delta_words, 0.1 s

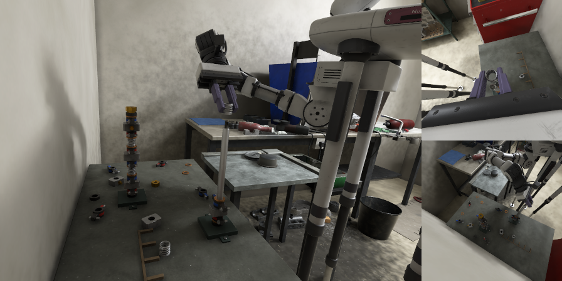R 45 56 562, 26 71 -66, -93 0 -37, 24. Base. Camera 1167, 2 25 97, 100 -8 0

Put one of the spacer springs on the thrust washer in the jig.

R right 5 down 4 near 8 tipaway 0 close 24 B500500500
